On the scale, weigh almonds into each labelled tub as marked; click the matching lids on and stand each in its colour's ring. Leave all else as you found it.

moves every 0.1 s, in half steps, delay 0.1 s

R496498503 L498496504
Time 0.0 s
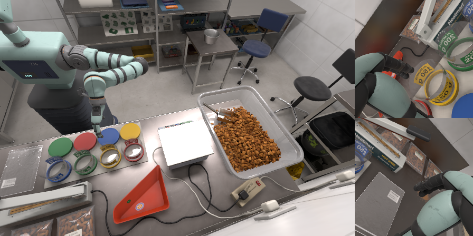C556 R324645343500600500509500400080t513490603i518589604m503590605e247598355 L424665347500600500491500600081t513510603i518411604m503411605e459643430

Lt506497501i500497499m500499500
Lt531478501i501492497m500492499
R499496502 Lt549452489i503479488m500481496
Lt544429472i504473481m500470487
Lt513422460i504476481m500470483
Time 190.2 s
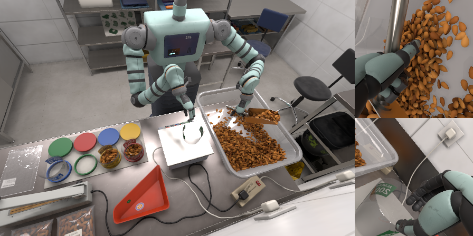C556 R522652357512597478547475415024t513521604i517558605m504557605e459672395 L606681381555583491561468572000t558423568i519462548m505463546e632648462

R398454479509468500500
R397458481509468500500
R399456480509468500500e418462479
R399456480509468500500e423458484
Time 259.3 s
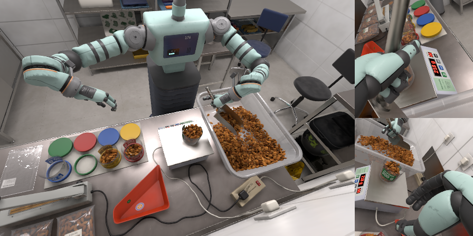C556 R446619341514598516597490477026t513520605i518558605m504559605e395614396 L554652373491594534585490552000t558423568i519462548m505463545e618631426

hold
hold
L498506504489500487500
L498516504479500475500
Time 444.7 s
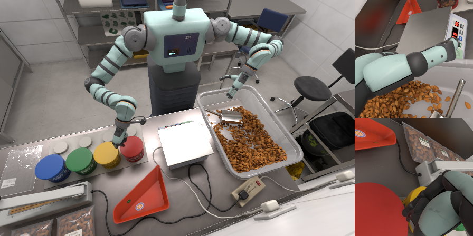C556 R446679330500600500454500411000t518537567i515538604m505537563e405654401 L576644392490596524544482588026t585469568i519432588m504429593e639616455

R417494474
R428500477i500501500
R456516488i499503501
R483530498
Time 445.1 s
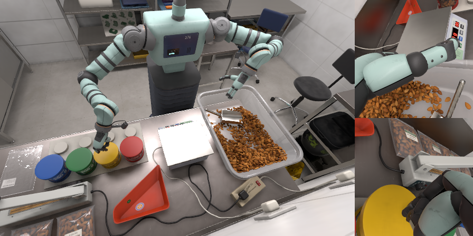C556 R430678324500600500454500411000t518537567i515538604m505537563e398648405 L576644392490596524544482588026t585469568i519432588m504429593e638616455

R498534504
R501528503
R501524503
R503530504i500502501
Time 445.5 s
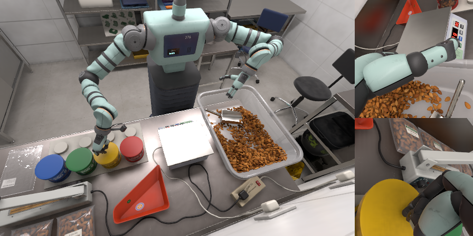C556 R428684323500600499454499411000t518537567i515538604m505537563e398650407 L576644393490596524544482588026t585469568i519432588m504429593e638616455

R501530503
R501528503
R501514503i500502501
R503498504i499503501
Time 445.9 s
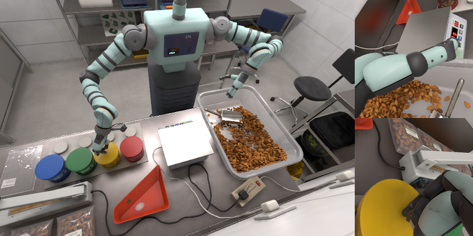C556 R428684323500600498453498412000t518537567i515538604m505537563e398651407 L576644393490596524544483588026t585469568i519432588m504429593e638616455

R501480503i499503501
R501466503
R502470505i500501500
R502486505i500499500
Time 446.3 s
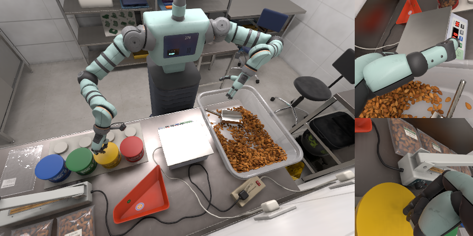C556 R428680323500600500454500411000t518537567i514542605m505537563e397649406 L576644392490596525544482588026t585469568i519432588m504429593e638616455

hold
hold
hold
hold
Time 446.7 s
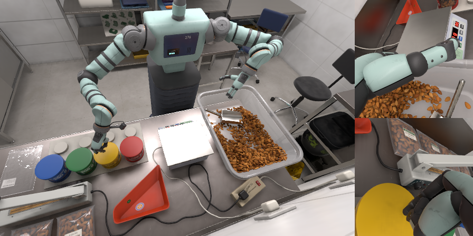C556 R428679324500600500454500411000t518537567i514541605m505537563e397649406 L576644392490596524544482588026t585469568i519432588m504429593e639616455

R464494492
R427490479
R411490475
R411492475
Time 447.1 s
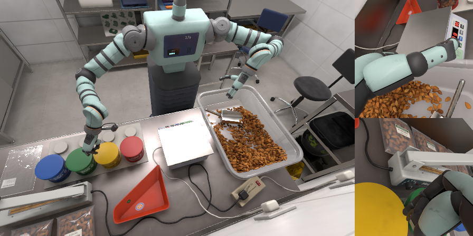C556 R418679320500600500454500411000t518537567i514541605m505537563e395646407 L576644392490596524544482588026t585469568i519432588m504429593e639616455

R417492476
R430498478
R456516488
R486530497
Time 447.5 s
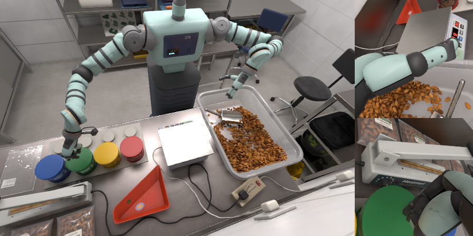C556 R401679315501600500454500411000t518537567i514541605m505537563e393643408 L576644392490596524544482588026t585469568i519432588m504429593e638616455

R499532502
R501528503
R502526505
R502532505
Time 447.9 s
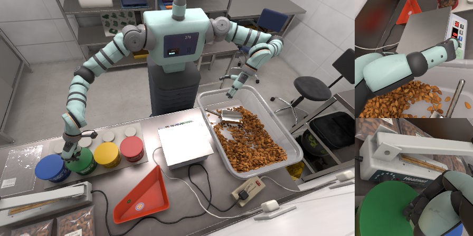C556 R400684314500600499454499411000t518537567i515539604m505537563e394645408 L576644393490596524544482588026t585469568i519432588m504429593e638616455

R501534503
hold
R501516503
R501498503
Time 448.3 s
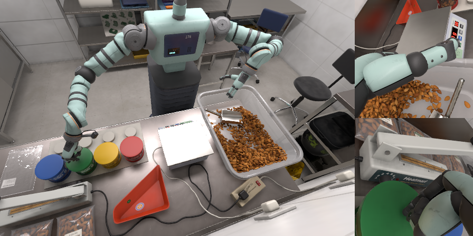C556 R400684315500600498453498412000t518537567i514540605m505537563e394646408 L576644393490596524544483588026t585469568i519432588m504429593e638616455

R499482502
R495466502
R464466495
R431478486
